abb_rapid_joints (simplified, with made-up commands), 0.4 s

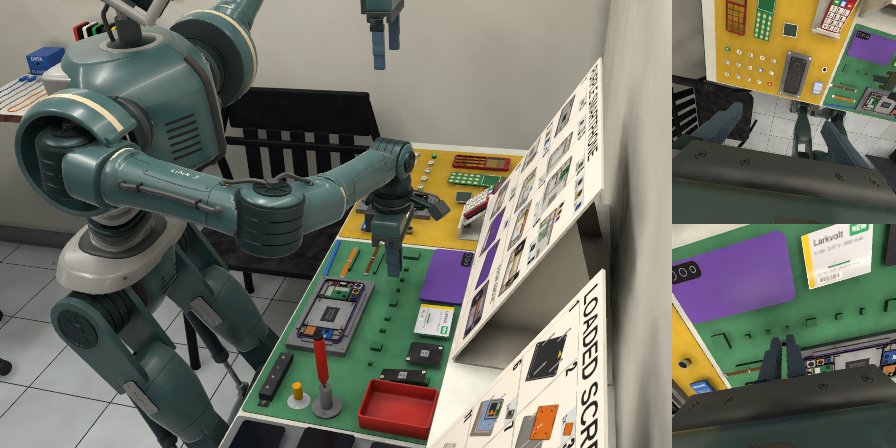R joints 83 10 -96 86 -97 82 -104, 447 17 46, 1 -1 -100, 0 -100 1, 9. L joints -12 122 30 110 125 -92 33, 365 338 320, 0 0 -100, 0 -100 0, 110. Torso joints 367. Base. Camera 698 -992 759, -28 81 -51, 95 29 -7
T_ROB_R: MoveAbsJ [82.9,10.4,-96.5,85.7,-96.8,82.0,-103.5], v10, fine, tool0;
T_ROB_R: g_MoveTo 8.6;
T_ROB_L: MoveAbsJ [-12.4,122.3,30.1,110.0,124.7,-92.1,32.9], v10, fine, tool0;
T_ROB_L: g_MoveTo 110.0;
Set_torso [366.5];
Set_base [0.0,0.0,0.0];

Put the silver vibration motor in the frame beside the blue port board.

T_ROB_R: MoveAbsJ [83.7,27.4,-98.0,103.6,-98.4,81.3,-102.5], v300, fine, tool0;
T_ROB_R: g_MoveTo 6.3;
T_ROB_L: MoveAbsJ [-12.4,122.2,30.1,110.1,124.6,-92.0,32.9], v10, fine, tool0;
Set_base [-0.1,0.0,0.0];
